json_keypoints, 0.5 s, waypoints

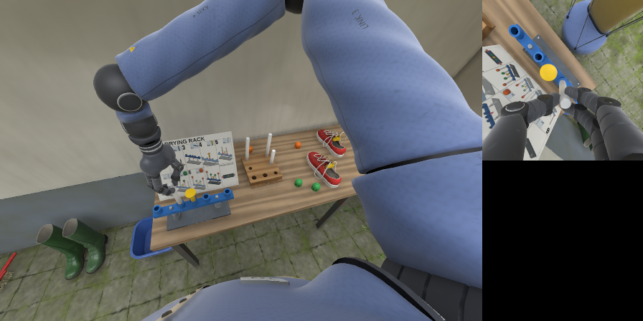R 506 183 266, -4 2 -100, -78 63 4, 3, tips 0 -14 175, 15 13 177, -15 10 177. Base. Head -10 47. Camera 135 -15 763, 66 -11 -74, -17 -99 0
{"arm": {"points": [510.5, 180.7, 385.6, 514.8, 175.7, 265.3, 497.2, 190.0, 266.2], "thumb": [0.0, -14.0, 175.1], "index": [15.2, 12.6, 177.2], "middle": [-15.2, 9.8, 176.8]}, "base": [0.0, 0.0, 0.000], "head": [-0.169, 0.827]}

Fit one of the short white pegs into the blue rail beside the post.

{"arm": {"points": [510.8, 180.7, 373.8, 514.2, 176.7, 253.5, 498.7, 189.3, 254.3], "thumb": [0.0, 24.0, 151.0], "index": [15.2, -21.4, 158.2], "middle": [-15.2, -19.9, 159.8]}}
